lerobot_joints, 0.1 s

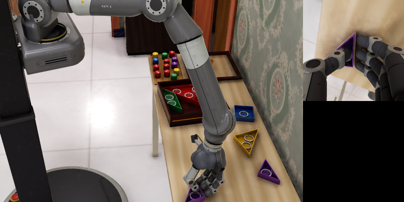R joints 37 76 -15 77 4 41 -66, 428 -443 714, -16 0 -99, 99 3 -16, 8, tips 0 -17 175, 30 15 178, 0 15 178, -30 14 178. Torso joints 869. Base. Camera -97 -1288 1814, 30 74 -60, 93 -38 0
{"j1.pos": 36.8, "j2.pos": 76.5, "j3.pos": -15.1, "j4.pos": 76.7, "j5.pos": 4.5, "j6.pos": 40.7, "j7.pos": -66.3, "grip.pos": 6, "thumb_x.pos": 0.0, "thumb_y.pos": -16.9, "thumb_z.pos": 175.4, "index_x.pos": 30.3, "index_y.pos": 14.7, "index_z.pos": 177.8, "middle_x.pos": 0.0, "middle_y.pos": 14.9, "middle_z.pos": 177.8, "ring_x.pos": -30.3, "ring_y.pos": 14.4, "ring_z.pos": 177.8, "t1.pos": 869.4, "forward.pos": 0.0, "left.pos": 0.0, "turn_left.pos": 0.0}

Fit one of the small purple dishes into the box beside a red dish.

{"j1.pos": 36.8, "j2.pos": 76.4, "j3.pos": -15.1, "j4.pos": 76.8, "j5.pos": 4.5, "j6.pos": 40.7, "j7.pos": -66.3, "grip.pos": 1, "thumb_x.pos": 0.0, "thumb_y.pos": -12.9, "thumb_z.pos": 175.4, "index_x.pos": 30.3, "index_y.pos": 10.7, "index_z.pos": 177.8, "middle_x.pos": 0.0, "middle_y.pos": 10.9, "middle_z.pos": 177.8, "ring_x.pos": -30.3, "ring_y.pos": 10.4, "ring_z.pos": 177.8, "t1.pos": 869.4, "forward.pos": 0.0, "left.pos": 0.0, "turn_left.pos": 0.0}
